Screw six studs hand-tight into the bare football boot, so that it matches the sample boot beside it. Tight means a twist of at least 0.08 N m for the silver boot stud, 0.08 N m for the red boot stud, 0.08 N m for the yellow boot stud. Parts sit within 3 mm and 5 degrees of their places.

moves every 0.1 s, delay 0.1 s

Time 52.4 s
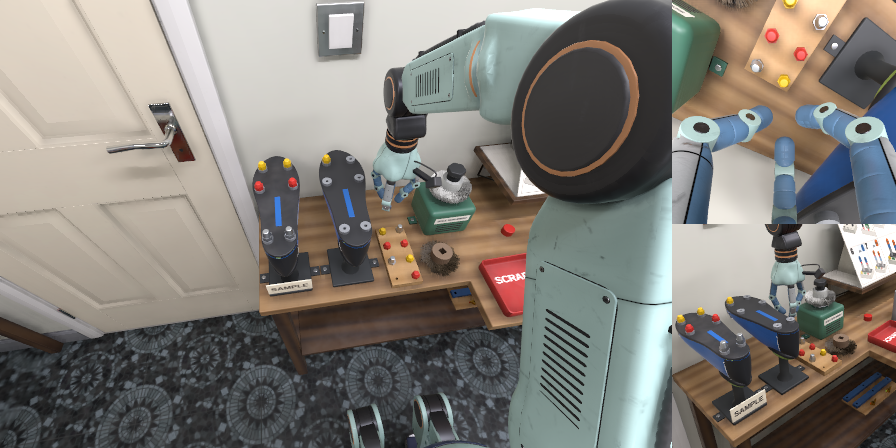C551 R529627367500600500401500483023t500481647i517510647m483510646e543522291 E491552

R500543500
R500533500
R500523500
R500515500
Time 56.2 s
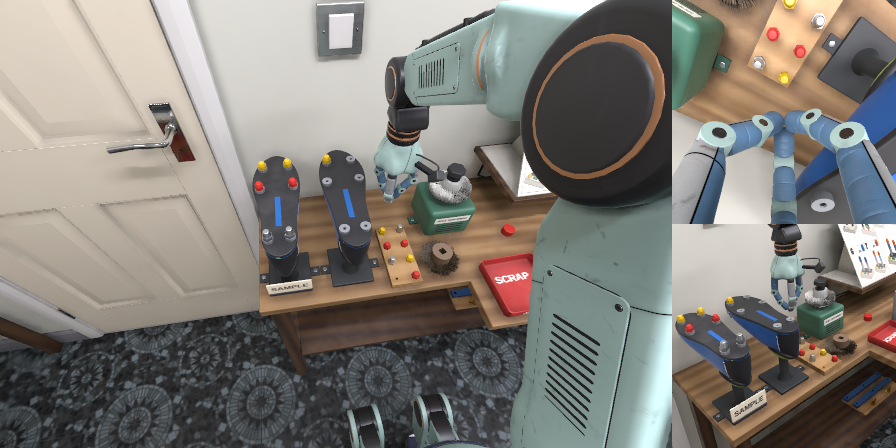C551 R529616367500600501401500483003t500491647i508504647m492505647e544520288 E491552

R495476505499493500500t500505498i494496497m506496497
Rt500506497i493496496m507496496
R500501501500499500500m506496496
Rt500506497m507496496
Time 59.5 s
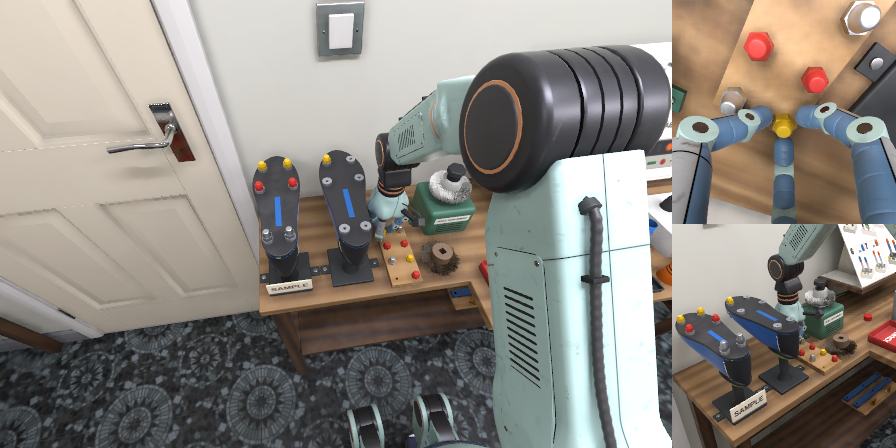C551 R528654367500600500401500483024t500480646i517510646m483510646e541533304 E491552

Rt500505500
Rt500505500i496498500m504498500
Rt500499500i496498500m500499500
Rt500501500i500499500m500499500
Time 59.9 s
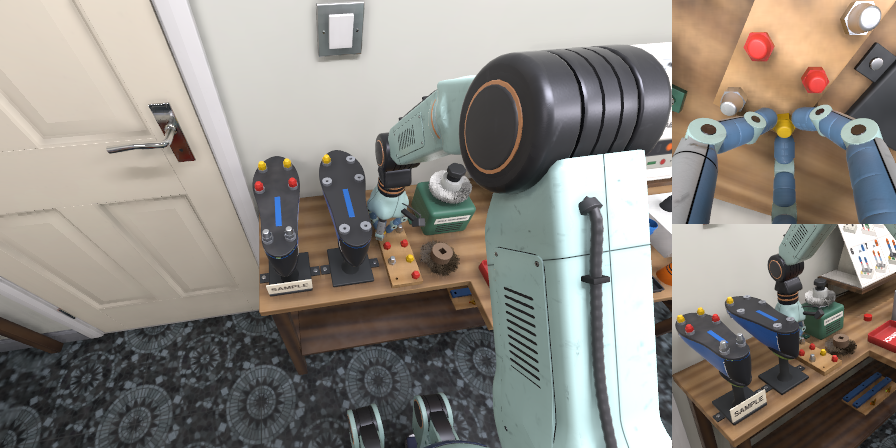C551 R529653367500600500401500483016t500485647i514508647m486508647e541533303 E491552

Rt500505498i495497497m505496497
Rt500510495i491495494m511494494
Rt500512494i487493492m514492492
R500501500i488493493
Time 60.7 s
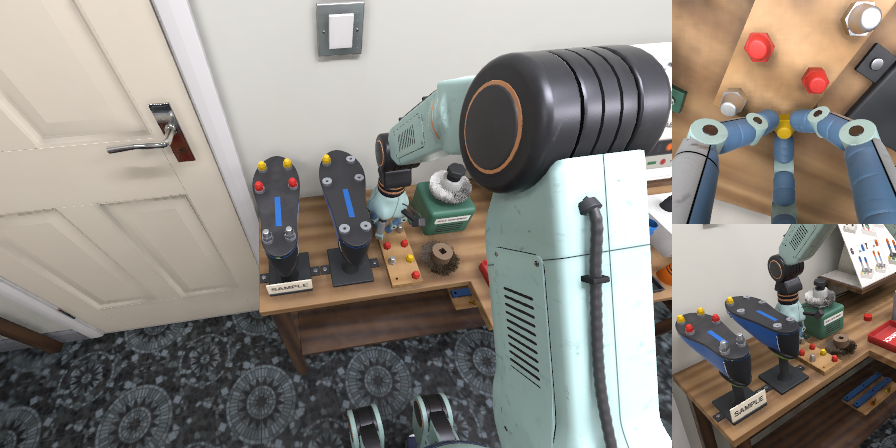C551 R529654367500600500401500483012t500487646i512507645m487507646e541533303 E491552

R500482500
R500471500
R500459500
R500450500
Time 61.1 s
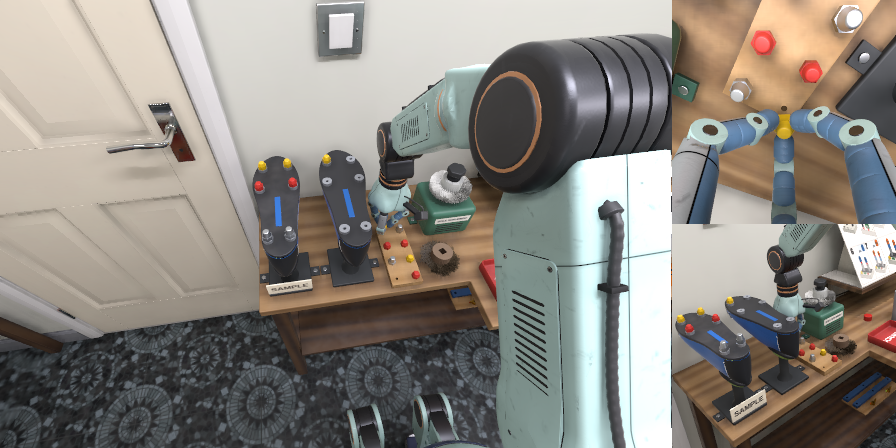C551 R529646367500600500401500483012t500487646i512507645m487507646e541529300 E491552

R500444500
R500443500
R500444500
R500443500
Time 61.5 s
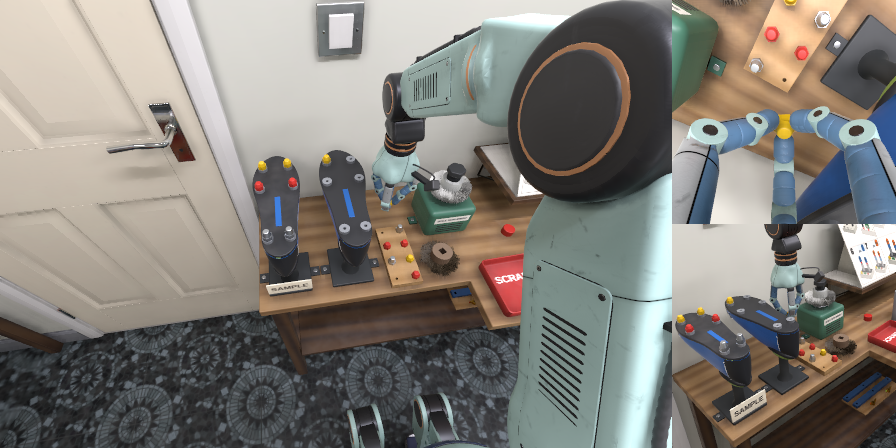C551 R529623367500600501401500483012t500487646i512507645m487507646e543521290 E491552

R495448506499491500500i489492494m514493493
R485458516499475500500
R477475525499462500500
R472492530500454500500
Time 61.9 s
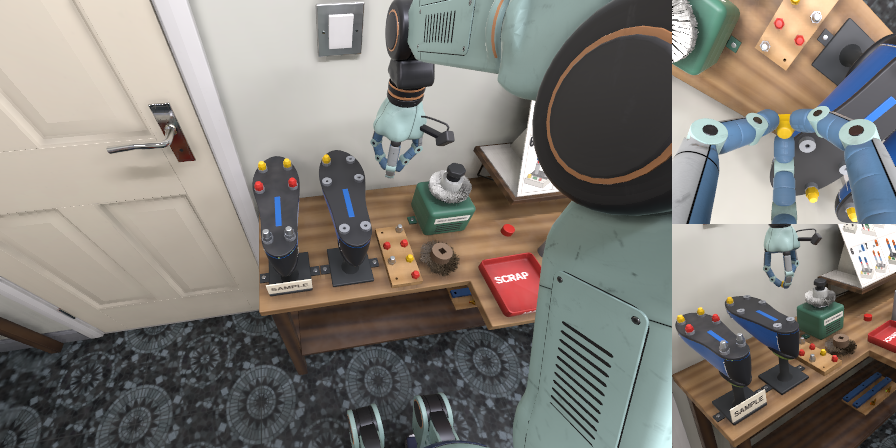C551 R526600371500600500406500467012t500487646i512507646m488507646e543519287 E491552

R470503532500450500500
R469507533500449500500
R473509529500455500500
R478513522500465500500
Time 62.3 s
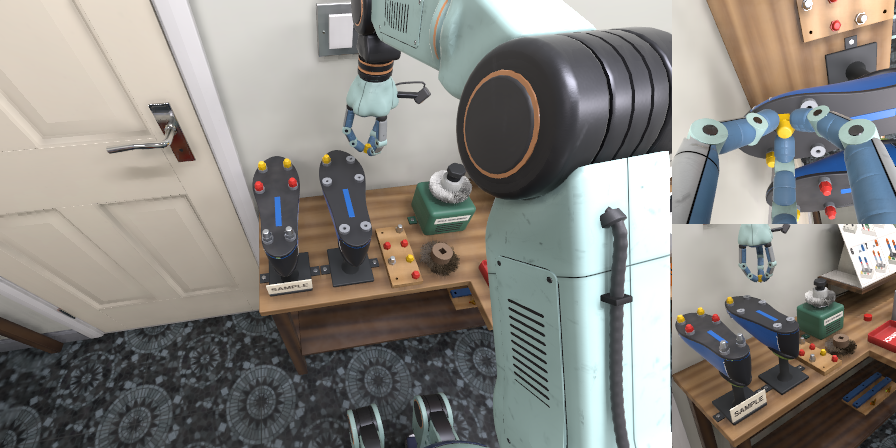C551 R513599383500600500450500413012t500487646i512507646m488508646e537530300 E491552

R486515514500477500500
R494515506
R499511502501497501500
hold
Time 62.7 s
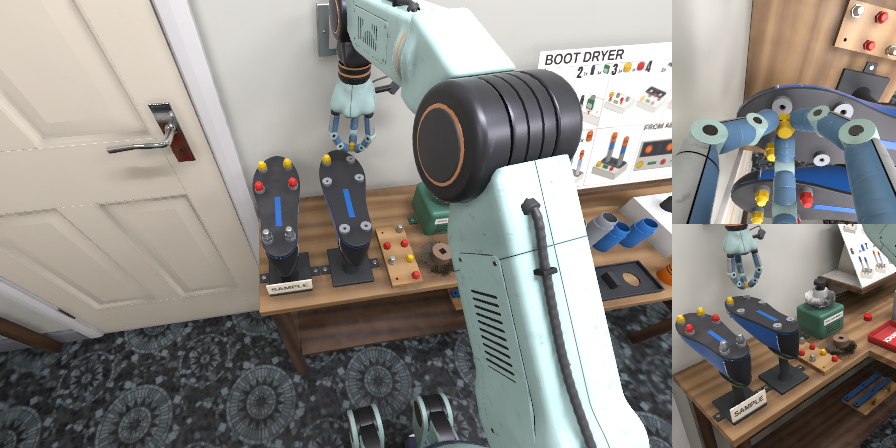C551 R507605390501600499485499401012t500487646i512507646m488508646e533539307 E491552

hold
hold
hold
R499505500
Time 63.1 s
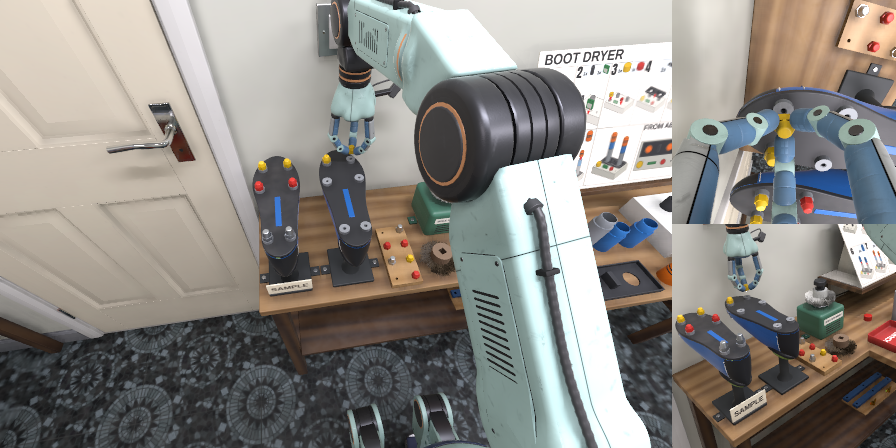C551 R507606390500600500486500401012t500487646i512507646m488508646e533539307 E491552

R499509501
R500509501
R500507500
R500507500
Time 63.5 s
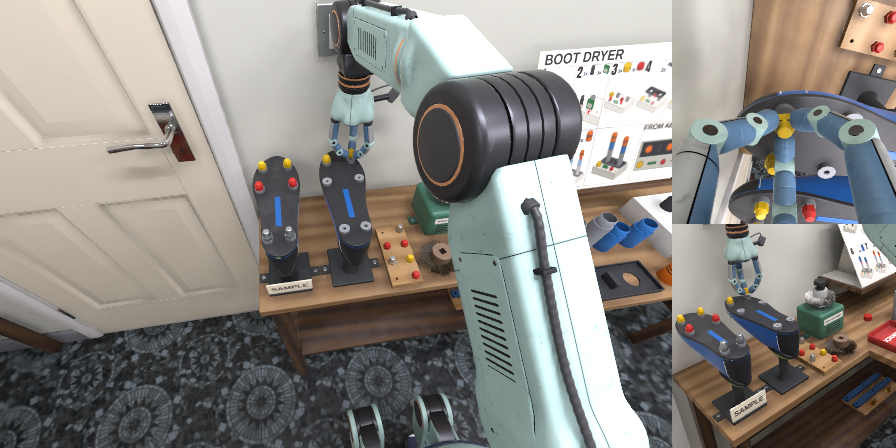C551 R507609390500600500486500401012t500487646i512507646m488508646e533539307 E491552

R500505500500504500500
R500503500500525500500
R500502500500547500500
R500502500500556500500
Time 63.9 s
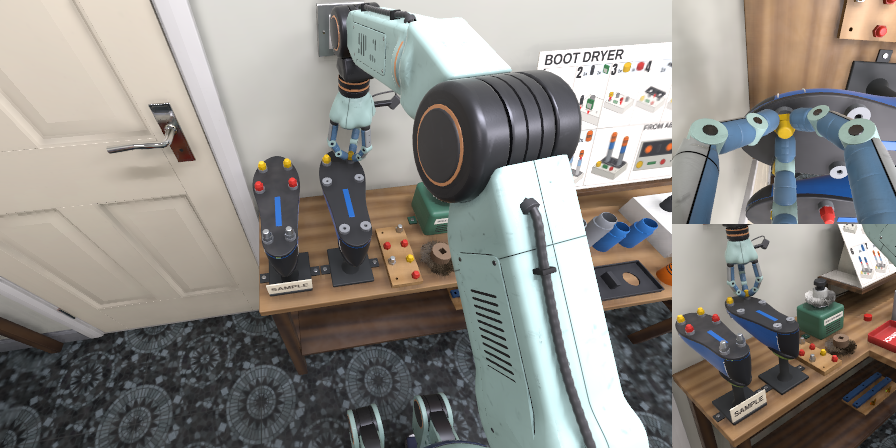C551 R507610390500600500462500407012t500487646i513507646m488508646e533539308 E491552

R500502500500559500500
R500502500500560500500i487494493m512491492
R500502500500560500500
R500502500500560500500
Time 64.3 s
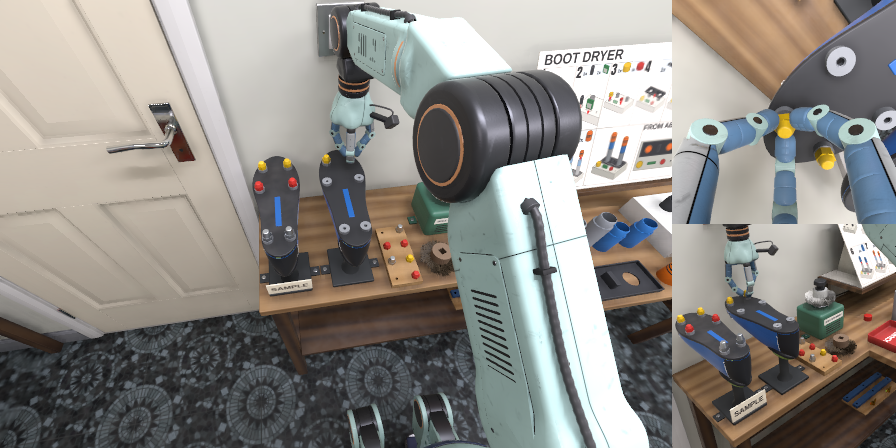C551 R507610390500600500405500469012t500487646i513507646m489508646e533539308 E491552

R500502500500560500500
R500502500500560500500
R500502501500559500500
R500502501500558500500
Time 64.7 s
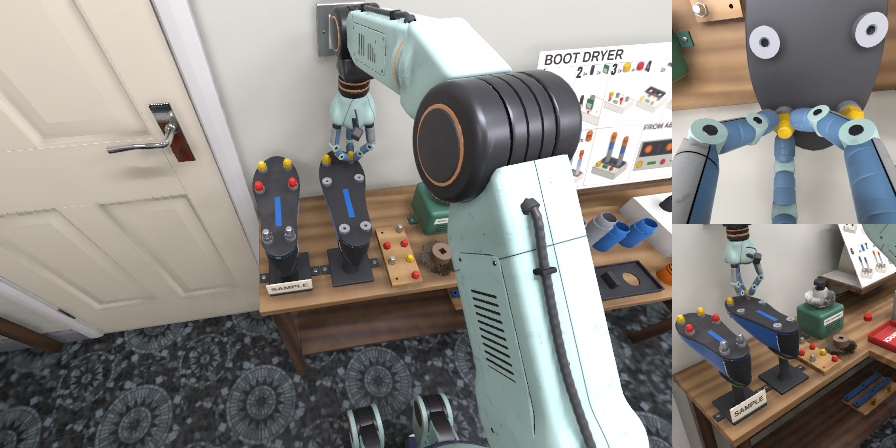C551 R507610390500600500416500554012t500487646i513507646m488507646e533539308 E491552

R500502501500560500500m511492493
R500502501501559500500
R500502501501559500500
R500502501500559500500
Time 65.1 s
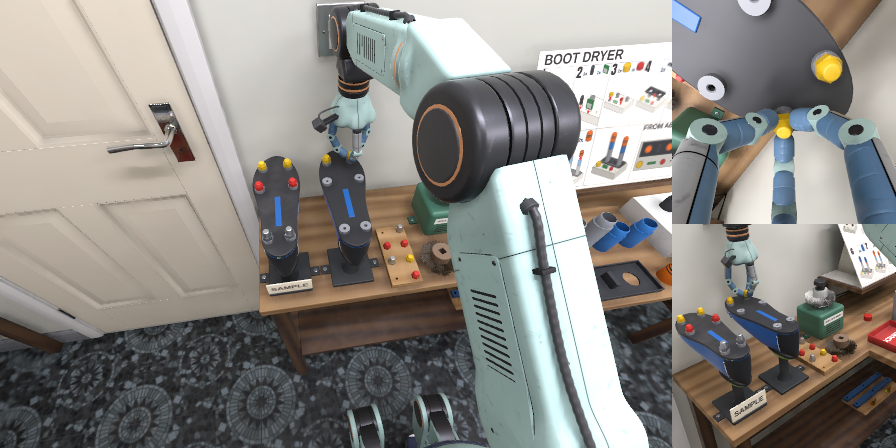C551 R507611390500600500488500599012t500486646i513506646m488507646e533539308 E491552

R500502501500559500500
R500502501501559500500
R500502501501555500500
R500502501500535500500
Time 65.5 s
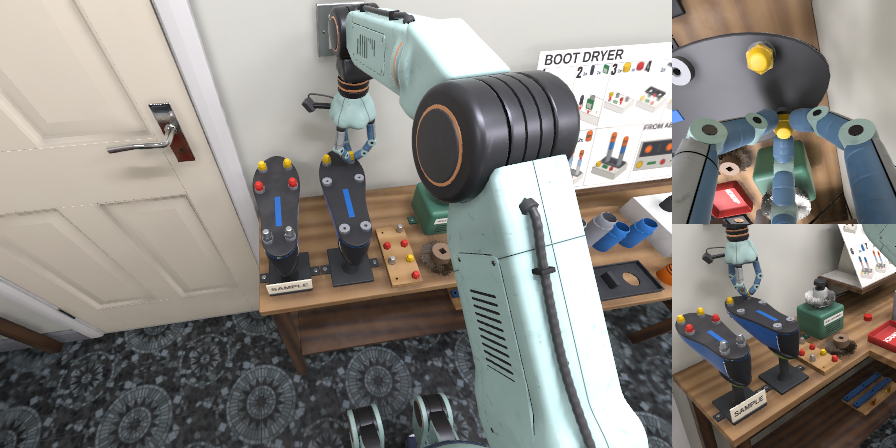C551 R506611390500600500568500573012t500486646i512507645m488507646e533540308 E491552

R500502501500513500500
hold
hold
R501502500500499500500t500508497i492496496m510494495
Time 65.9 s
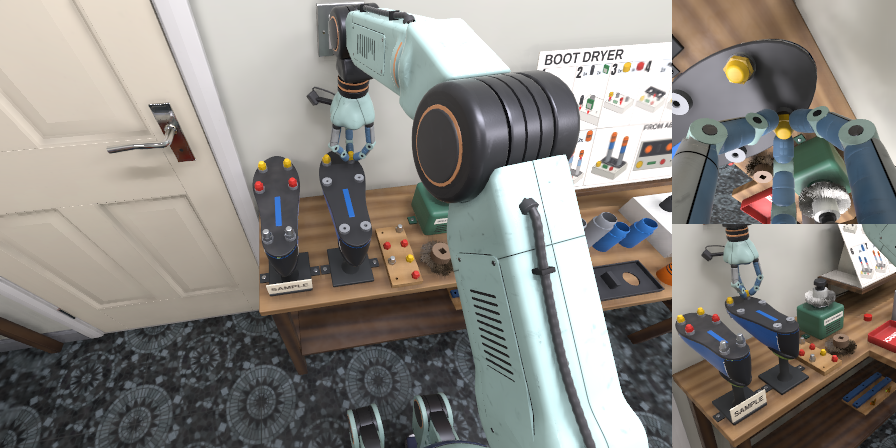C551 R506611390500600500582500558012t500486646i512507645m487507646e532540308 E491552

R501502500500498500500t500503499i497498499m503498499
R500502501500494500500t500499500i501500500m499501500
R500502501500487500500t500497500i503501500m497502500
R500502500499471500500t500497500i503502500
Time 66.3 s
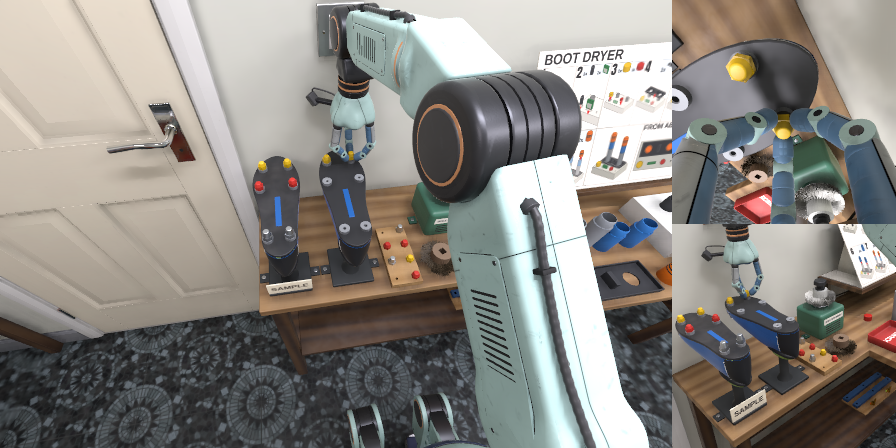C551 R506611390500600500577500563015t500485646i513507646m486507646e533539308 E491552

R501500500499455500500
R501499500500448500500i501501500
R500500500500446500500t500499500
R500500500500445500500t500499499
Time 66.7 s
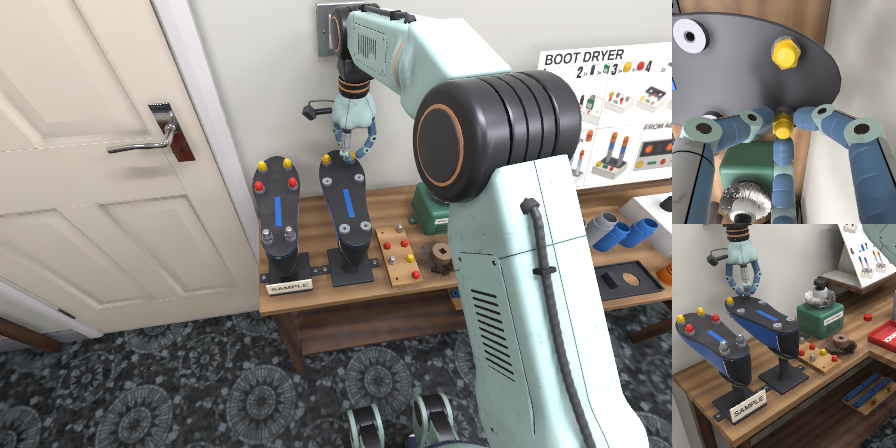C551 R507611390500600500521500598020t500482647i515509646m484509646e533539308 E491552

R500500500500446500500
R500500500500446500500t500499500i501501500m499501500
R500500500499446499500i502501501m499501501
R500500500499446499500
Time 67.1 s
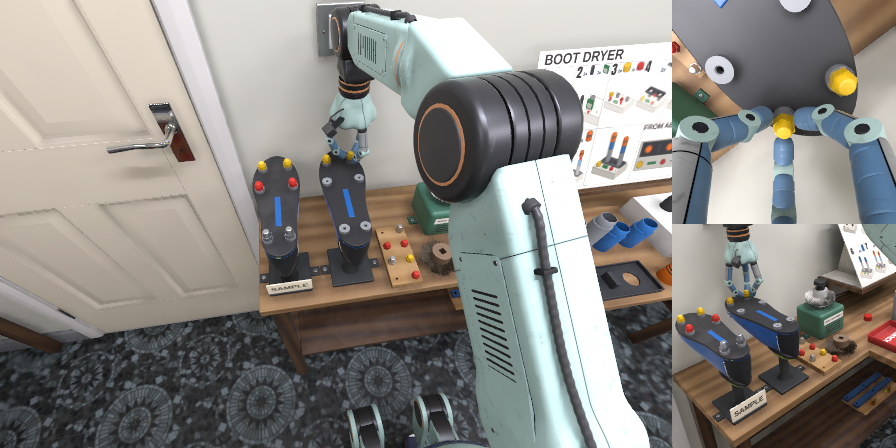C551 R507611390500600500444500583021t500481646i515509646m484509646e533539307 E491552

R499500500500445500500
R500500500500445500500
R500500500499446500500
R500500500499446500500
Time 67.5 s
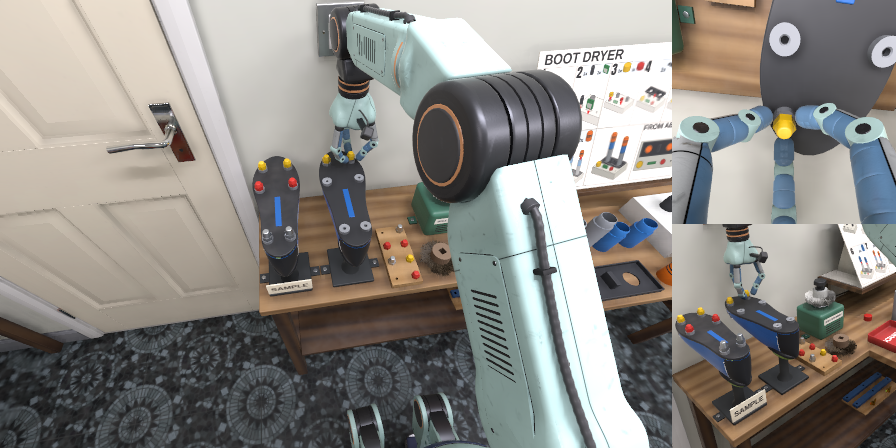C551 R507611390500600500401500515023t500481646i517510647m483510647e533539308 E491552

R500500500500446500500
R500500500500446500500
R500500500500445500500
R500500500500445500500
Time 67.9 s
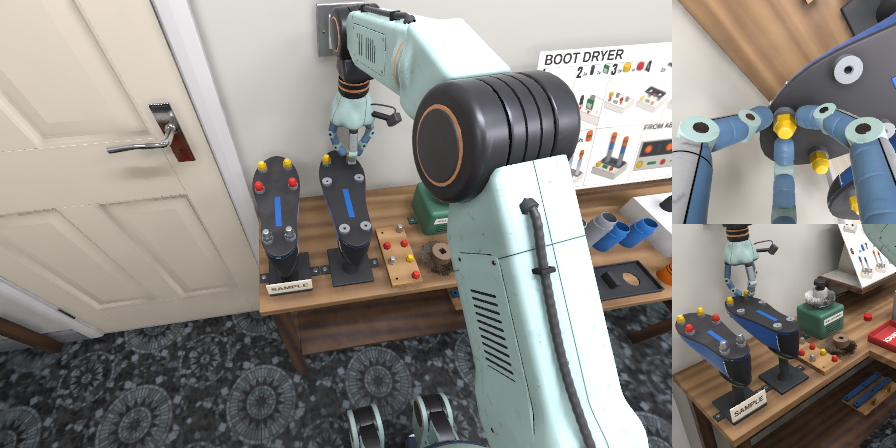C551 R507611390500600500421500439023t500481646i517510647m483510647e533540308 E491552

R500500500500446500500
R500500500500446500500
R500500500500449500500
R500500500500467500500
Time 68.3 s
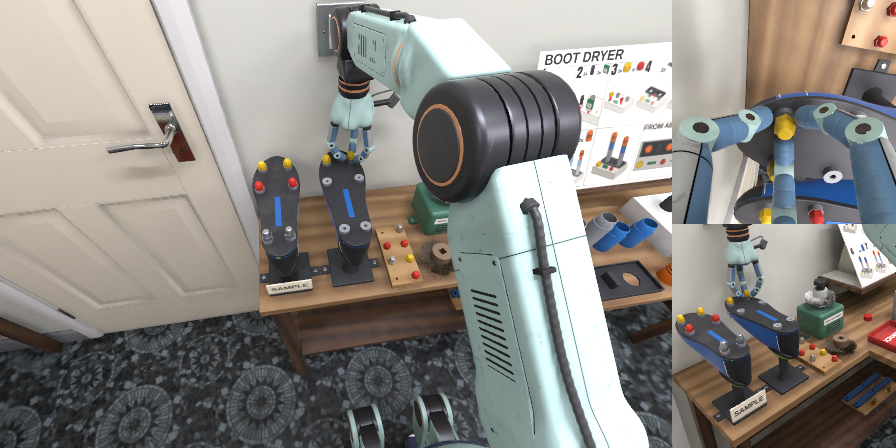C551 R507611390500600500490500401023t500481646i517510647m483510647e533539308 E491552

hold
hold
hold
Rt500504500i496497500m505497500
hold
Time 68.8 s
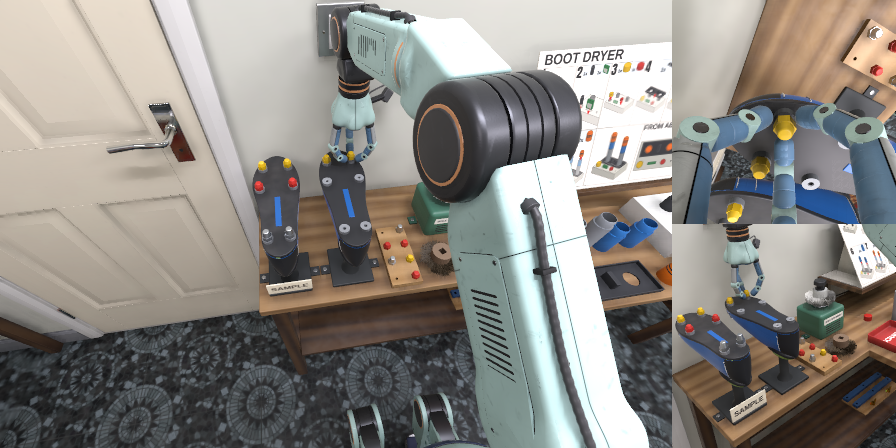C551 R507611390500600500509500400023t500481646i517510647m483510647e533539307 E491552

Rt500505500i496497500m505497500
R500500500500501500500t500505500i495497500m501499500
R500500500500503500500i499500500
R500500500500507500500t500502499i496498498m505497497
